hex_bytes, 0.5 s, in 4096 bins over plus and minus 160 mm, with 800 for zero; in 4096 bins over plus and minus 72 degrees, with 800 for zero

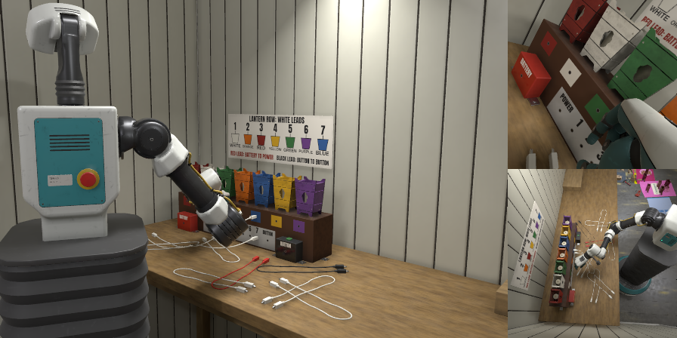R -148 421 1682, 2 96 27, 15 -27 95, 11, tips 16 29 125, 15 66 125, 6 43 74, -10 40 66, -22 39 59. Base. Camera 530, 0 14 99, 100 0 0

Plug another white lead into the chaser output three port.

8877A19707BE9A7AEFE17800800800800800800800800800800800800800800800800800800
